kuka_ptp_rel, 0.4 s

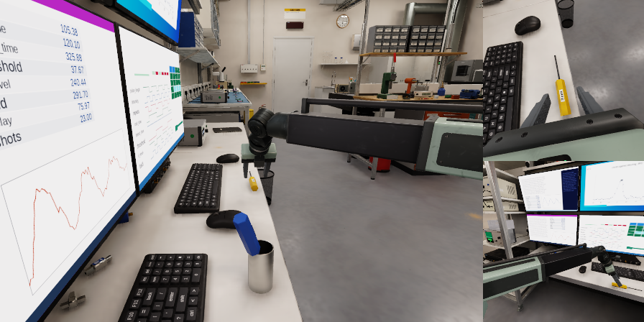R joints 87 267 -28 -66 53, -9 -896 56, -41 -43 -81, -73 69 0, 60. Torso joints 513. Camera 701 -309 387, -70 -65 -29, -68 74 -1

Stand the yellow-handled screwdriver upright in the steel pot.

PTP_REL {A1 1.47, A2 22.7, A3 6.55, A4 -3.70, A5 -3.50}
SET_torso({t1 -1.1})
